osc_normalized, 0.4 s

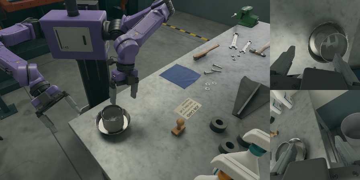R 653 134 133, 47 66 -58, 60 -72 -34, 92. L 517 324 118, 26 -7 -96, 61 -76 22, 91. Camera 1023 405 618, -74 -5 -67, -6 100 -1

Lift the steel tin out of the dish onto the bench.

[0.011, -0.059, 0.021, -0.001, -0.001, 0.000, -1.00, 0.057, -0.257, -0.001, 0.356, -0.106, 0.043, -1.00]
